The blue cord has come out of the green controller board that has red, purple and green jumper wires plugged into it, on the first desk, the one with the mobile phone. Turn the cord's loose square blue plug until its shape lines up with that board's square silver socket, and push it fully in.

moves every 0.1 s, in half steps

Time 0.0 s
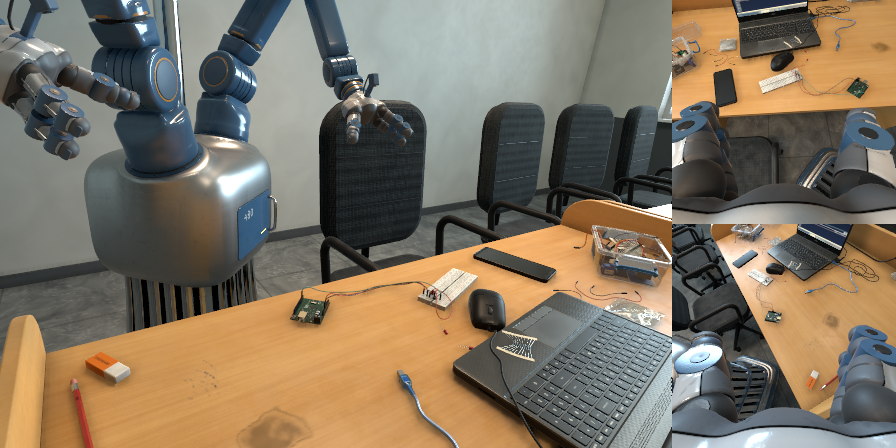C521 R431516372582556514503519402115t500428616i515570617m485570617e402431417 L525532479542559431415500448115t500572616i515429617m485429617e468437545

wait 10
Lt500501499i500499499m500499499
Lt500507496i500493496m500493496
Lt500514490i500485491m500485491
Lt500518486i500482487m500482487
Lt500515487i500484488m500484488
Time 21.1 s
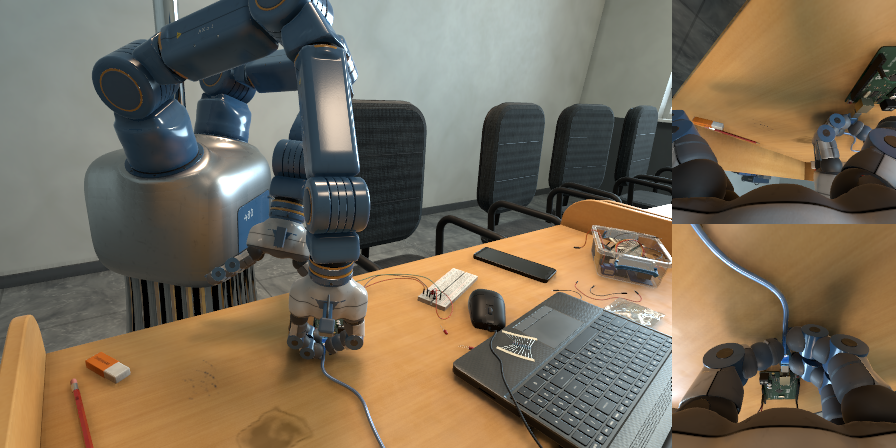C521 R501595374499600506400498507002t500489608i515511608m484516610e482481416 L478586393485588454599514494115t500592600i515409603m485409603e497499484

R500498504 L499536503498510501500
L500530500500504500500
R499500503 L499520498
R500500504 L497514499
R501500506 L499508498
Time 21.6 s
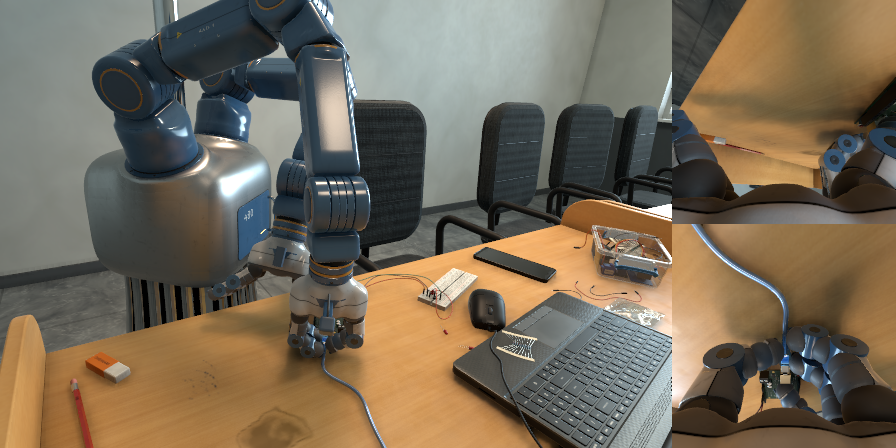C521 R501595375499600506400498507002t500489608i515511608m484516610e482481417 L478594393482588455598514489115t500592600i515409603m485409603e497506483

R499500507 L499506498
R497500508 L497504497
R500500509e504500509 L497504497
Re503500507 L497504499
R500500504m500495497 Lt500499501
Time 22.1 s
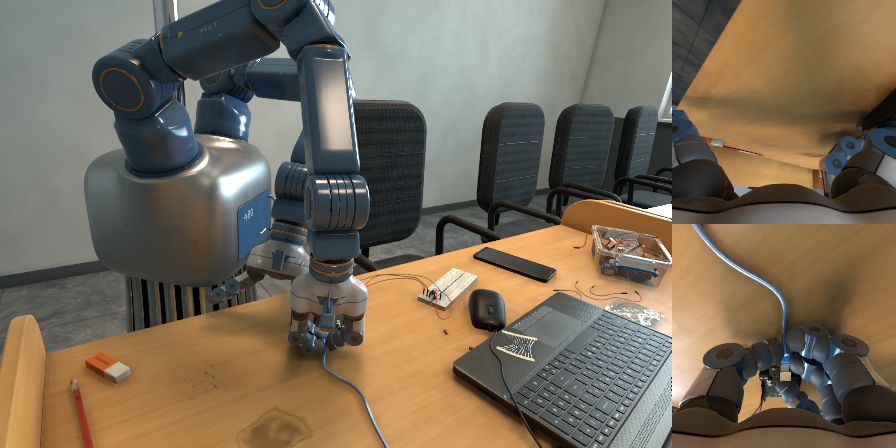C521 R501595376499600505400498507002t500489608i515511608m485516610e483480418 L478595392483588455599513490115t500592599i515409603m485409603e496506482

Rt500504497i500498499
hold
R500500504t500505496i500497498m500494496
Rt500508493i500494496m500491494 L497504497
R499500507502504499500t500510492i500493495m500489493 L496506495
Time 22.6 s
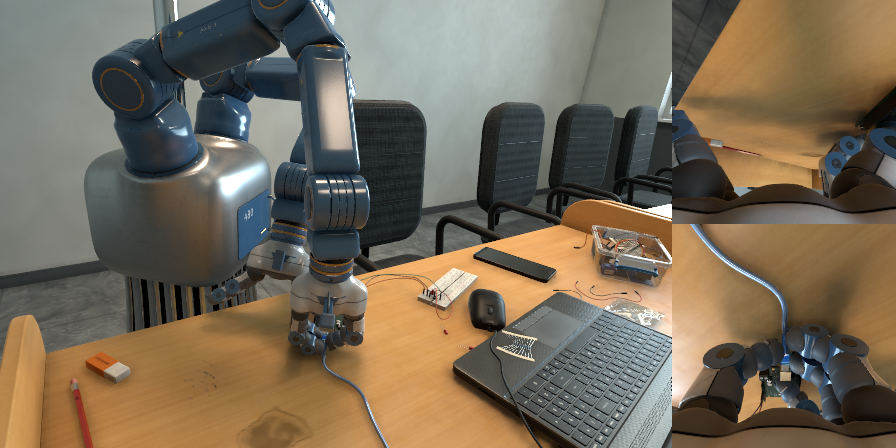C521 R501595376499600505400498507002t500489607i515511608m485516610e483480418 L478595392484588455599513490115t500592600i515409603m485409603e496506482

R500502509502506499500 L495508494
R500502509500506500500 L495508494
R501502511500504500500 L495510494
R501504513503504501500 L494510492t500499501
hold
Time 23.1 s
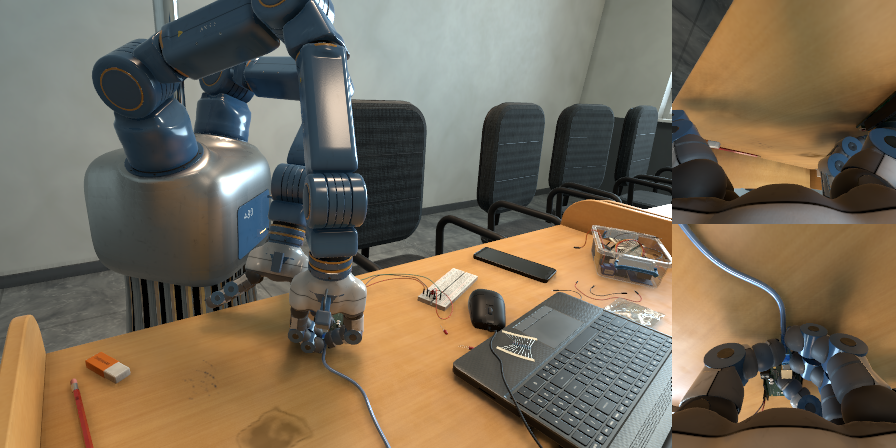C521 R501594377499600505401499512001t500490607i516510608m486516611e483480419 L478595392486588454599512492115t500592599i515409603m485409603e495505480

hold
hold
R501506513501500502500 L492510493
R503506516500502504500 L493510490t500498502
R504508518502502508500 L493512490
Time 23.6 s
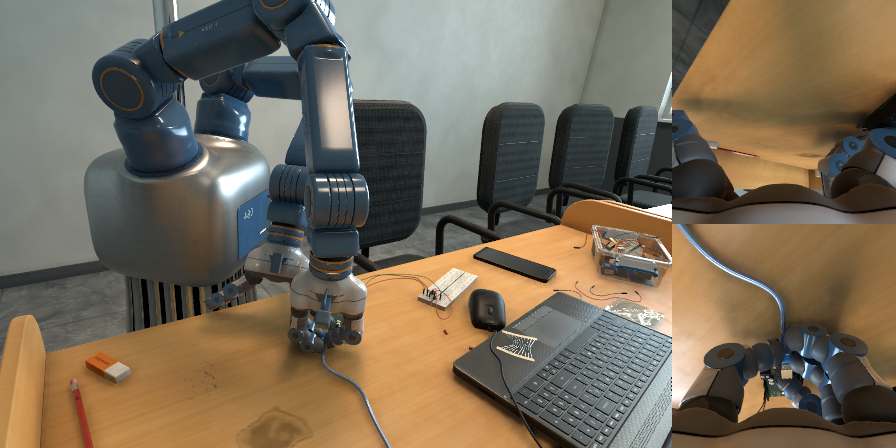C521 R501594377498600504401497514001t500490607i516510608m486517611e483480420 L478595391487588454599511493115t500592599i515409603m485409603e494505480

R504508518503502507500 L492512488
R503510521503502507500 L492514486
R504510522 L492514486
R505510520503500503500 Lt500497503
hold
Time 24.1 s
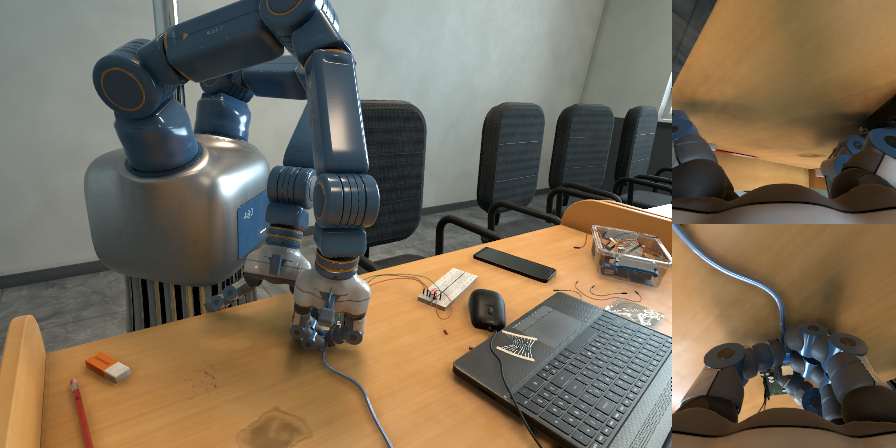C521 R501595378494600505401493515001t500490606i516510608m487517611e485483422 L478596391488588454599509493115t500592599i515409603m485409603e493505479

L490512487
hold
R502510514503500501500 Lt500496504
R501508513 L491510491500506509500
R502504508 L491510495501504506500
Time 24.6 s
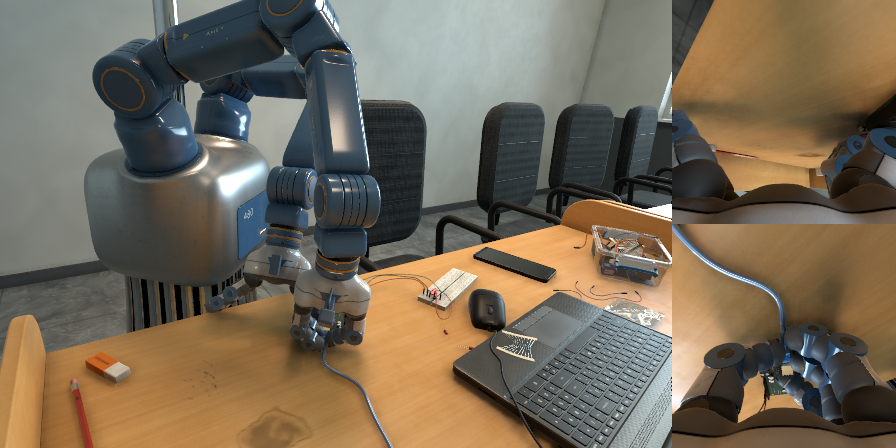C521 R501595378493600505402492516001t500490606i516510608m487517611e485483422 L478596391489588453599508493115t500592599i515409603m485409603e493504478

R500502504500500500500 L493508499503502505500t500496504
R499500498 L494508505502504504500
R500500496
R500500491
Rt500503496i500499497m499493494
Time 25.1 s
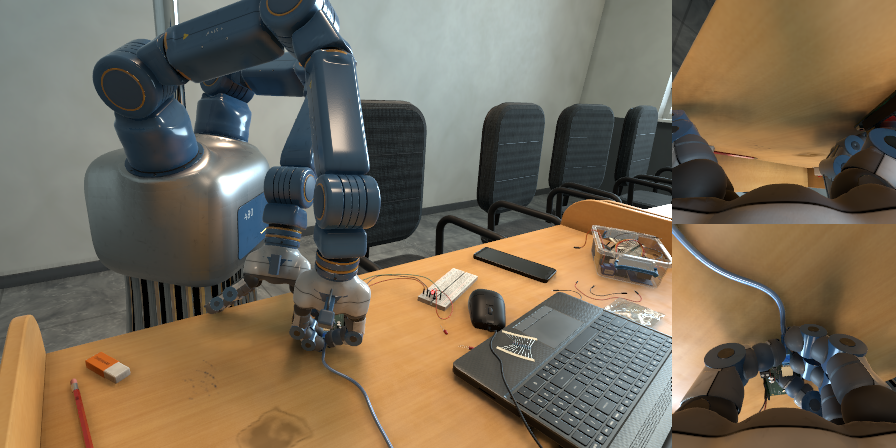C521 R501594377493600505402492516001t500490606i515510608m485517611e485483422 L478596391491588453600507493115t500591601i515409603m485409603e492503478

Rt500492500i500508500m499501497
Rt500485501i500514501m500507498 Lt500498502
Rt500483502i500514502m500508499
Rt500488502m500509500
Rt500494501m500505501
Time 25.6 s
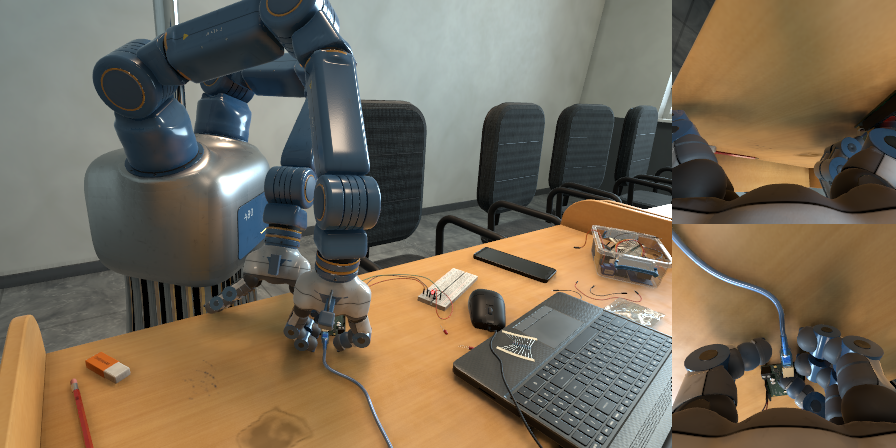C521 R501594377493600505402492516024t500476608i515522609m485523609e485483422 L478596391490588454599507493115t500591600i515409603m485409603e493503478

Rm500502500
R499498498 Lt500498502
R499486498
R500472500 L495504503
R497462499499500498500 L497488503
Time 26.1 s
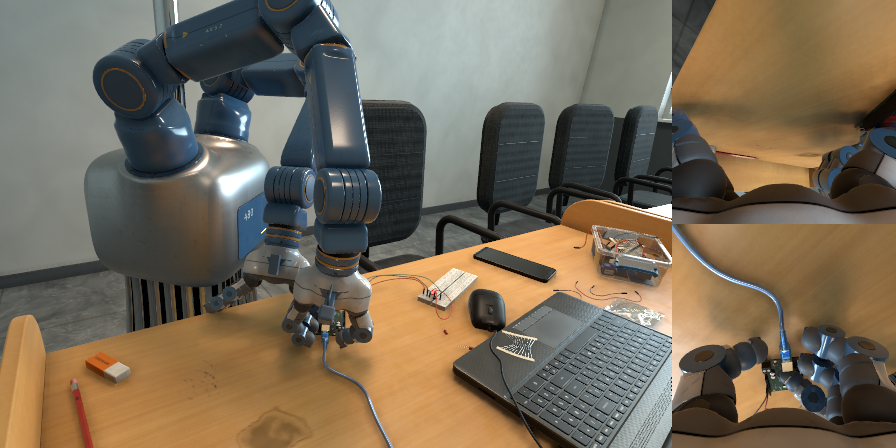C521 R501591377493600505402492516028t500474608i515525609m485525609e484481422 L478596391490588454599507492115t500591600i515409603m485409603e493503478

R495454494498500496500t500497500i500503500m500503500 L499466503
R491440484492500488500t500494500i500506500m500505500 L501454502t500500501
R486426478484500479500t500497500i500503500m500502500 L499452507t500501498
R481416473479500474500t500493500i500507500m500507501 L498450519500500500500t500502498
R479418474482500475500t500493501i500508501m500508501 L499444531
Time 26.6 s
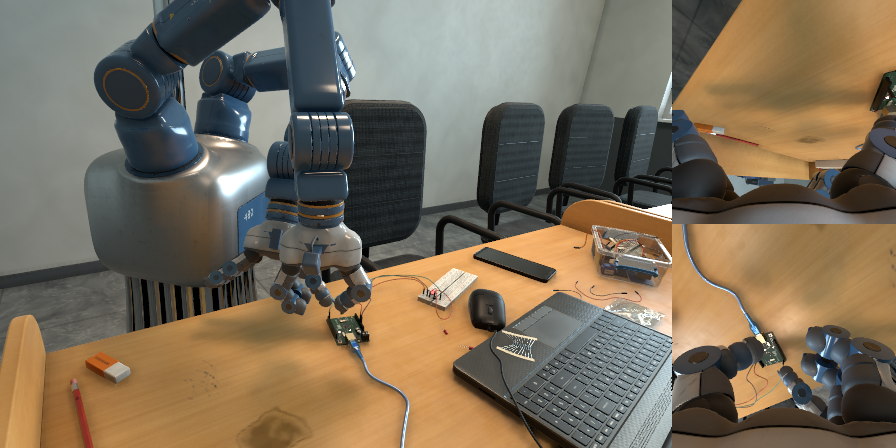C521 R498573372508600494402509516036t500470608i515529609m485528609e474462423 L478584393489588454599509493115t500589602i515409603m485409603e495495482

R486450484489500485500 L503432549
L501428559
Rt500498500 L500454539
L500486513
R499500498
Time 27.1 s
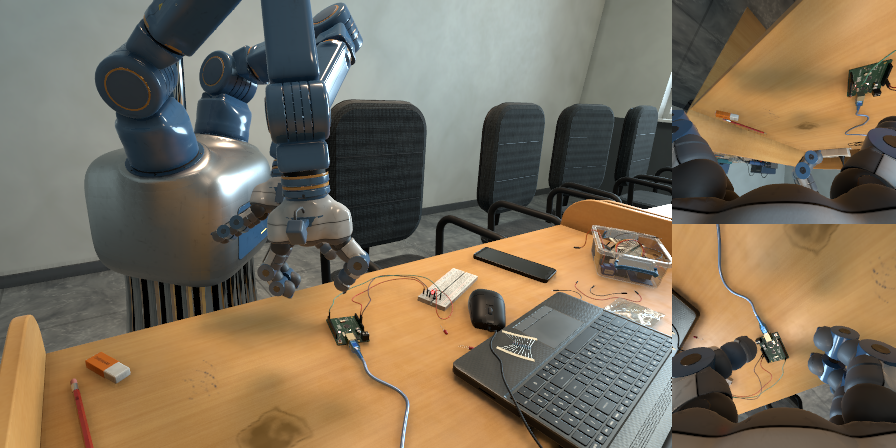C521 R496567370514598489402516515049t500464609i515535610m485535610e468455422 L478571403489588454599509493115t500592600i515409603m485409603e497482492

hold
hold
hold
hold
hold
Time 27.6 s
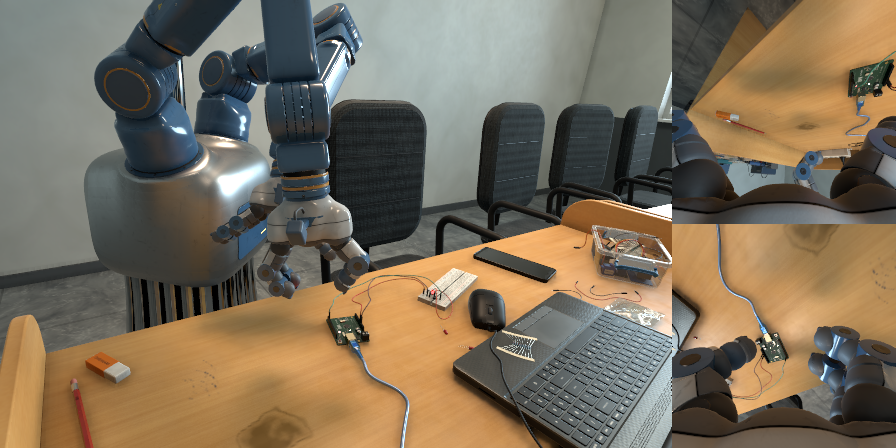C521 R496567370514598489402516515050t500463609i515536610m485535610e468455422 L478571403489588454599509492115t500592600i515409603m485409603e497482492

hold
hold
hold
hold
hold
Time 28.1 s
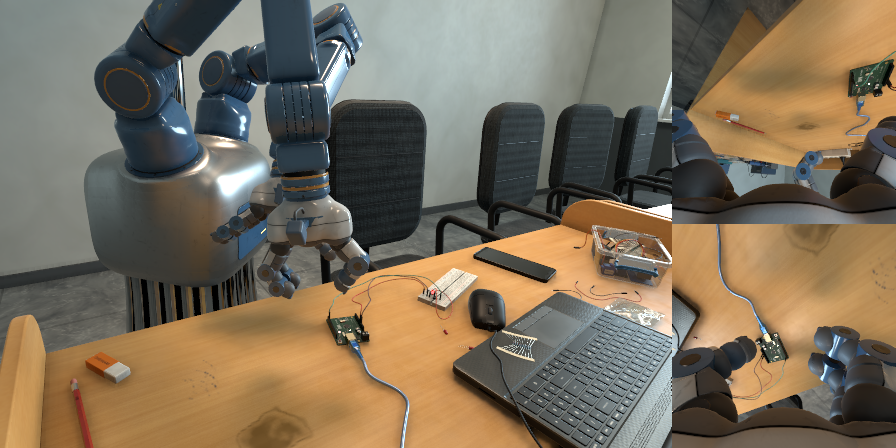C521 R496567370514598489402516515050t500463609i515536610m485535610e468455422 L478571403489588454599509492115t500592600i515409603m485409603e497482492

done
